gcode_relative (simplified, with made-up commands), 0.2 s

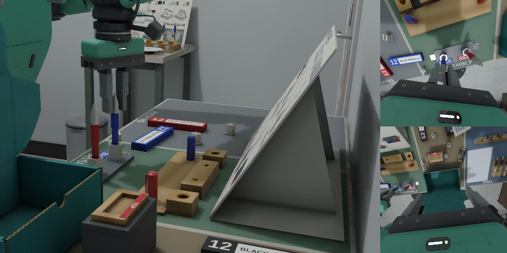R 442 -409 1140, 0 0 -100, 0 -100 0, 110. L 397 -71 935, 0 0 -100, -46 -89 -1, 22. Camera 737 -879 1156, -22 93 -28, 97 25 4

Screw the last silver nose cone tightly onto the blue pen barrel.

T2 G91 G1 X0.0 Y0.1 Z0.0 A-0.4 B0.2 C26.0 S22.0
